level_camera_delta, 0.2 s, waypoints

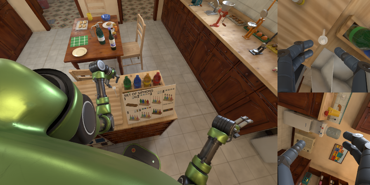R 606 634 166, 94 24 25, 12 -90 41, 80, tips 0 -49 146, 12 48 147, -12 48 147. L -209 703 525, -3 100 -2, 76 4 64, 44, tips 0 31 145, 12 -30 147, -12 -30 147. Base. Camera 934, 0 85 53, 100 0 0

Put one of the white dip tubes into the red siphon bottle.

R500500500501499500501t500501500i500501500m500501500 L498518496500501500501t500500500i500499500m500501500 B500500499
